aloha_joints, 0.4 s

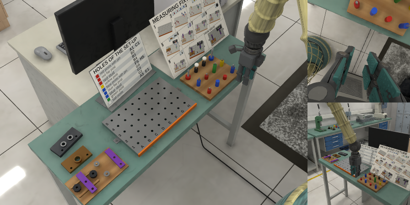R joints 144 24 -40 116 17 -24 -57, 481 -646 170, -1 0 -100, -7 -100 0, 29. Torso joints 767. Camera 223 309 1212, 37 -49 -79, -82 -57 -3
[2.516, 0.415, -0.698, 2.018, 0.304, -0.421, -0.991, 0.26, 0.767]

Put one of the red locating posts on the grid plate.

[2.348, 0.371, -0.568, 1.881, 0.413, -0.449, -0.884, 0.27, 0.767]
